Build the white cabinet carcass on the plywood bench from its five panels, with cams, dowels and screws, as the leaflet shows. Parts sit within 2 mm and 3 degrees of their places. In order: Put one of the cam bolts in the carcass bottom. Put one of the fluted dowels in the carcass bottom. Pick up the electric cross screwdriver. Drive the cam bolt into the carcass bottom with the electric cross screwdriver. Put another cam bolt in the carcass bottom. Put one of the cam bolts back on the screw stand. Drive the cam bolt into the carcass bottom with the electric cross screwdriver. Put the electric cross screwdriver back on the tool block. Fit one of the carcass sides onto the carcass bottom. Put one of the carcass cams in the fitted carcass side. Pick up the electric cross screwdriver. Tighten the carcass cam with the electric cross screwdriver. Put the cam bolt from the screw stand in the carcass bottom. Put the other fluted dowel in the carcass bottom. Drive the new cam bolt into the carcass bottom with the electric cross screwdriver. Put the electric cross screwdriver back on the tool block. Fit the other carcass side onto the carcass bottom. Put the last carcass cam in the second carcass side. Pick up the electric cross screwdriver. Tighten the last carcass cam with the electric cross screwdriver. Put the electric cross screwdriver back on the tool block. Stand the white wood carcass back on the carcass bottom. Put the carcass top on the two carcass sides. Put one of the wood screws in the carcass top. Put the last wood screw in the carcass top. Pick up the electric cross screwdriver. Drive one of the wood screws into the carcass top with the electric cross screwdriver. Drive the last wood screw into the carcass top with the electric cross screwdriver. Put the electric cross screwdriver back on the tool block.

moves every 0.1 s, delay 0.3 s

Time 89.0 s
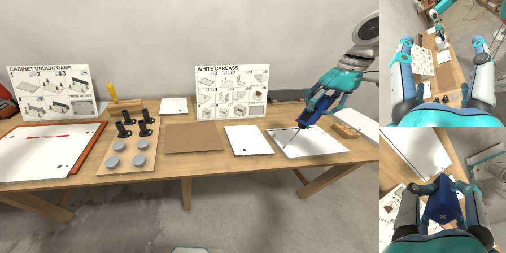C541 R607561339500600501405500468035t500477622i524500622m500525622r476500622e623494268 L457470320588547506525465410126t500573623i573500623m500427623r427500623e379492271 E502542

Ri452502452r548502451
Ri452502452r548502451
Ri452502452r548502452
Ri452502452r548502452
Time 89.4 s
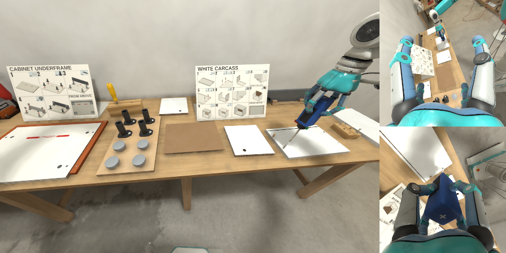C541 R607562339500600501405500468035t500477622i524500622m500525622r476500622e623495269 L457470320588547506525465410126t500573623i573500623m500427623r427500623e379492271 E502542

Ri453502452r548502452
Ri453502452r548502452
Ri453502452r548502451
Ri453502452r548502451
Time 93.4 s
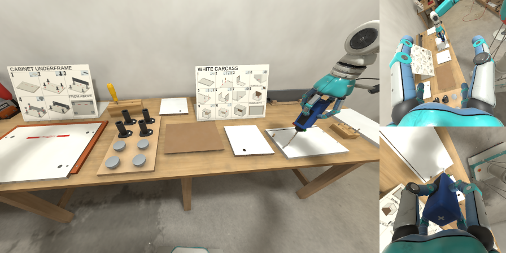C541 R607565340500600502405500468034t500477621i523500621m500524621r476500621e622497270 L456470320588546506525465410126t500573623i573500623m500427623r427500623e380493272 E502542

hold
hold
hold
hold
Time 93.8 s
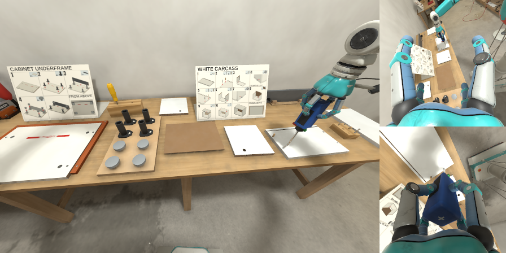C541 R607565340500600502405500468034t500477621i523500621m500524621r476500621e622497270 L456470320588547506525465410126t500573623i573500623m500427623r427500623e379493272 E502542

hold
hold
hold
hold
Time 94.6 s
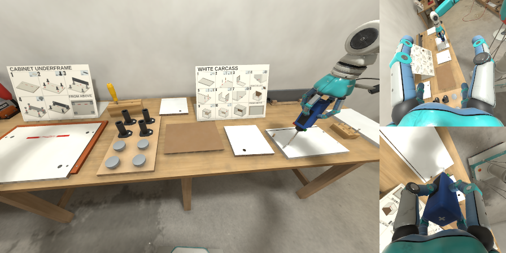C541 R607565340500600502405500468034t500477621i523500621m500524621r476500621e622497270 L456470320588547506525465410126t500573623i573500623m500427623r427500623e379493272 E502542

R501490499
R499489500
R499494500
R499500501
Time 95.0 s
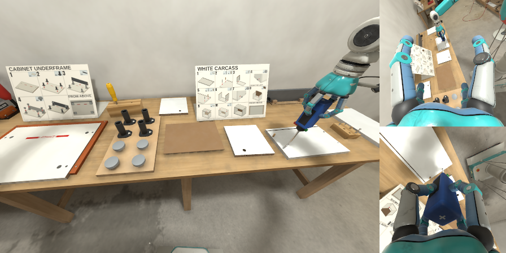C541 R607564339499600500405500468035t500477621i523500621m500524622r476500622e623495268 L457470320588547506525464410126t500573623i573500623m500427623r427500623e379492271 E502542

R500503500
R500502499
R500501498
hold
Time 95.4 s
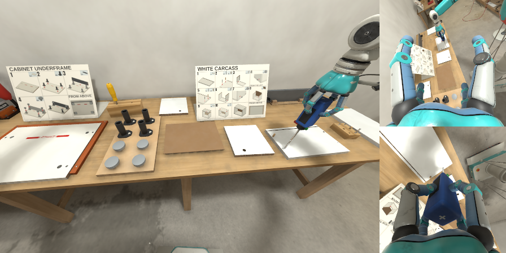C541 R607563339500600500405500468035t500477621i523500621m500524622r476500622e623495269 L457470320588547506525465410126t500573623i573500623m500427623r427500623e379492271 E502542

R500501499
R500502499
R500503499
R500504498
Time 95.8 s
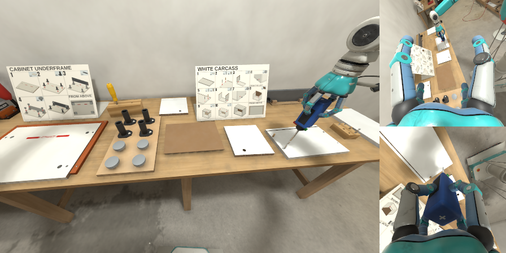C541 R607564339500600501405500468035t500477621i523500621m500524622r476500622e622495269 L457470320588547506525465410126t500573623i573500623m500427623r427500623e379492272 E502542

hold
R501504498
hold
hold
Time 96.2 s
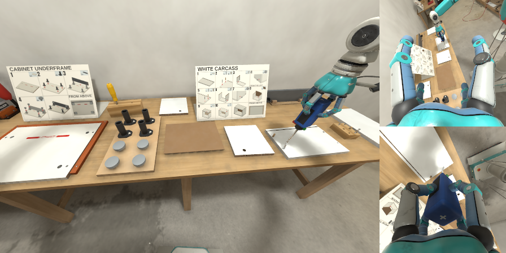C541 R607564340500600501405500468035t500477621i523500621m500524622r476500621e622495270 L456470320588547506525465410126t500573623i573500623m500427623r427500623e379493272 E502542

R499504498
hold
hold
hold
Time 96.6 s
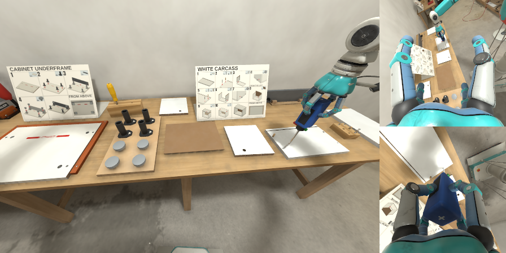C541 R607564340500600501405500468035t500477621i523500621m500525622r476500622e622495270 L456470320588547506525465410126t500573623i573500623m500427623r427500623e379493272 E502542

R501506498
R502508498
R502510497
R501512496
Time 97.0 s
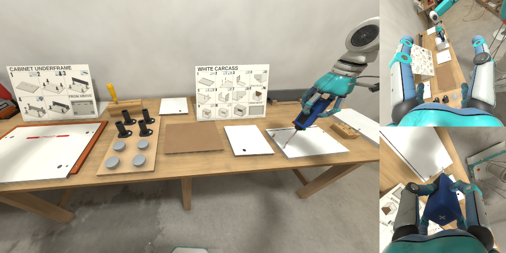C541 R607564340499600501405499468035t500477621i523500621m500525622r476500622e622496270 L456470320588547506525465410126t500573623i573500623m500427623r427500623e379493272 E502542

R501513496
R500514497
hold
R502514497
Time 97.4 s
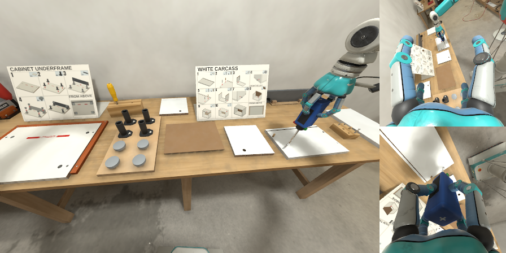C541 R607564340500600502405501468034t500477621i523500621m500525622r475500622e622496270 L456470320588547506525465410126t500573623i573500623m500427623r427500623e380493272 E502542

hold
R502515495
hold
R502515497
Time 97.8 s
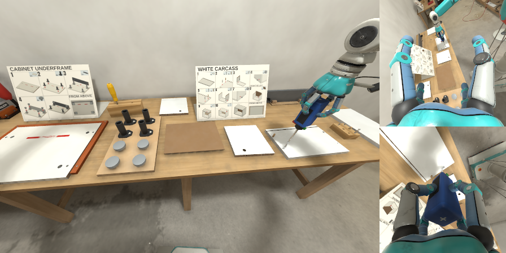C541 R607564341500600502405501468034t500477621i523500621m500525622r475500622e622496270 L456470320588546506525465410126t500573623i573500623m500427623r427500623e380493272 E502542

hold
hold
Ri453500456m500451452
hold
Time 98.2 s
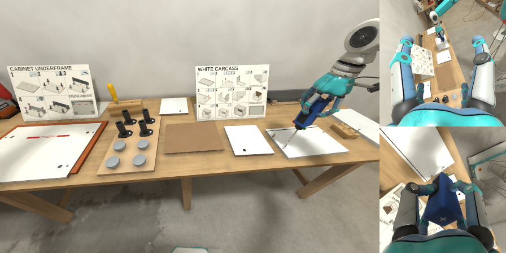C541 R607564341500600502405501468034t500477621i523500620m500525622r475500622e622496270 L456470320588546506525465410126t500573623i573500623m500427623r427500623e380493272 E502542

hold
hold
hold
hold
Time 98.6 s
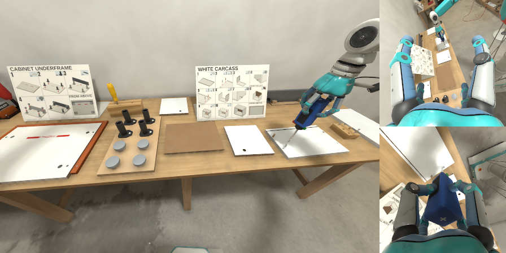C541 R607564341500600502405501468034t500477621i523500620m500525622r476500622e622496270 L456470320588546506525465410126t500573623i573500623m500427623r427500623e380493272 E502542

R503514496
R502509495
R501504495
R500500496
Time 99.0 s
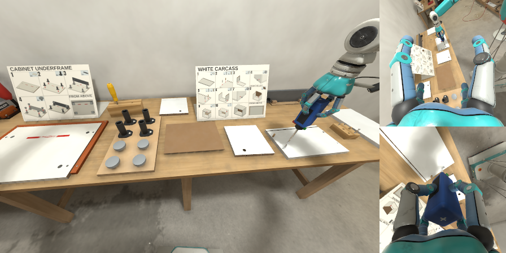C541 R607564341500600502405501468034t500477621i523500621m500525622r476500621e622496270 L456470320588546506525465410126t500573623i573500623m500427623r427500623e380493272 E502542

R500495497
R499493497i453500453m500451451
R499494497
R499496497
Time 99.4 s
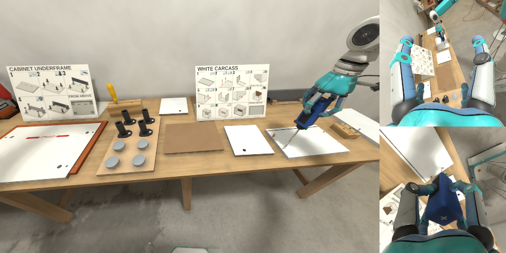C541 R607563339500600501405501468035t500477621i524500621m500525622r476500622e622495269 L457470320588547506525465410126t500573623i573500623m500427623r427500623e379492271 E502542

R499500498
R500502499
R500502499
R499501498
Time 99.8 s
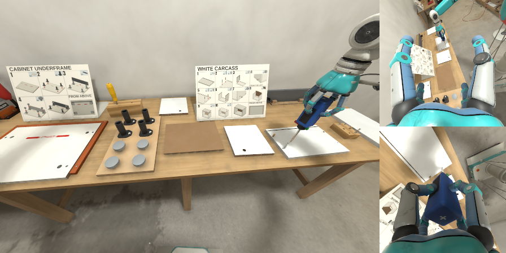C541 R607563339500600500405500468035t500477621i524500621m500525622r476500622e623495269 L457470320588547506525465410126t500573623i573500623m500427623r427500623e379492271 E502542

R499500498
R500500499
hold
R500499499
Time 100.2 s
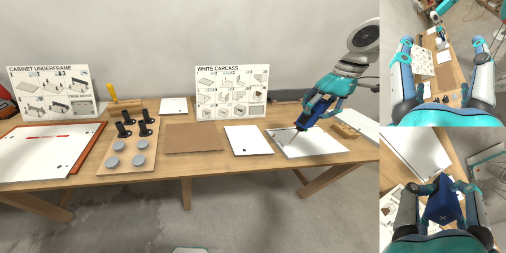C541 R607564338500600500405500468035t500477621i524500621m500525622r476500622e623496269 L457470320588547506525465410126t500573623i573500623m500427623r427500623e379492271 E502542

R500500498
hold
R500499499
hold
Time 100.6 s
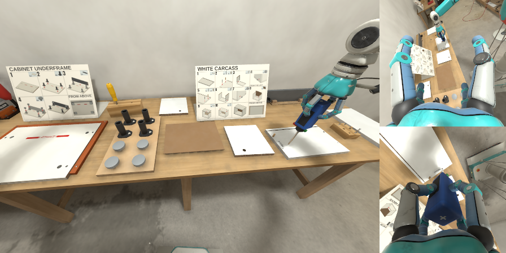C541 R607565339500600500405500468035t500477621i523500621m500525622r476500622e622496269 L457470320588547506525465410126t500573623i573500623m500427623r427500623e379492271 E502542

hold
hold
R500498499
R500499499
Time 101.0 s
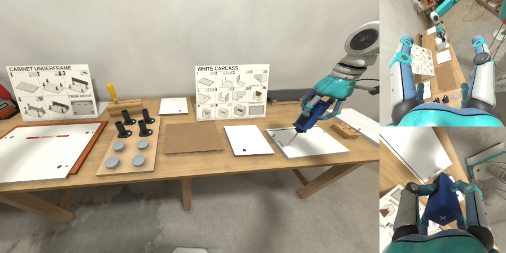C541 R607566338500600500405500468035t500477621i523500621m500525622r476500622e622496269 L457470320588547506525465410126t500573623i573500623m500427623r427500623e379492271 E502542

R500500499
hold
hold
hold
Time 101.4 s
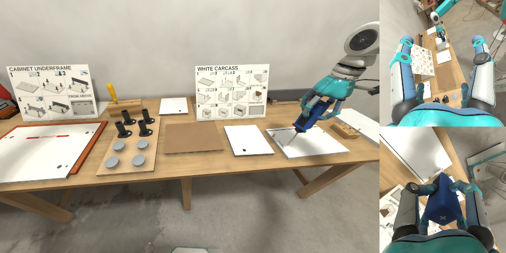C541 R607566339500600500405500468035t500477621i523500621m500525622r476500622e622497269 L457470320588547506525465410126t500573623i573500623m500427623r427500623e379492271 E502542

hold
R499492499
R499487499
R500486499
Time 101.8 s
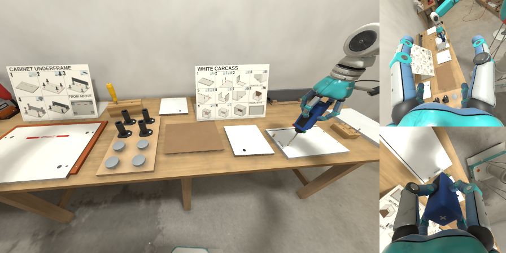C541 R607567339500600500405500468035t500477621i523500621m500525622r476500622e622497269 L457470320588547506525465410126t500573623i573500623m500427623r427500623e379492271 E502542

R501488498
R502494499
R502499499
R501501499
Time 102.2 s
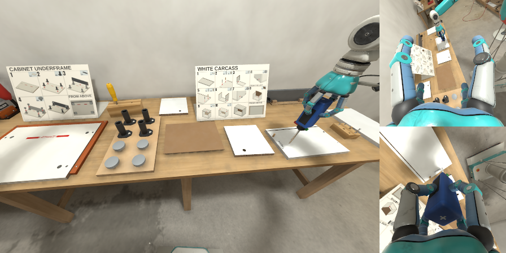C541 R607563338500600500405500468035t500477621i523500621m500525622r476500622e623495269 L457470320588547506525465410126t500573623i573500623m500427623r427500623e379492271 E502542

R501502499
R500502499
R499501499
R499500499
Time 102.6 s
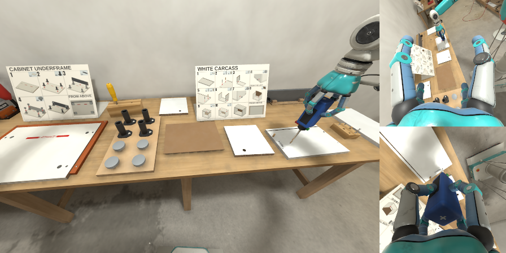C541 R608563339500600500405500468035t500477621i523500621m500525622r476500622e623495268 L457470320588547506525465410126t500573623i573500623m500427623r427500623e379492271 E502542

hold
R500499499
R500499499
R500500499
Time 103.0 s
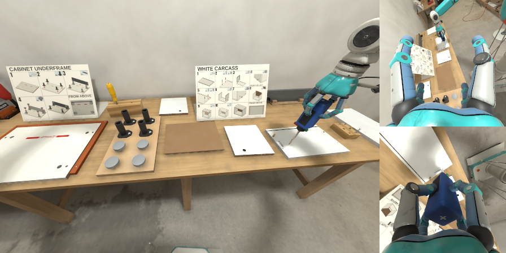C541 R608565339500600500405500468035t500477621i523500621m500525622r476500622e623496269 L457470320588547506525465410126t500573623i573500623m500427623r427500623e379492271 E502542

hold
R500499498
hold
hold
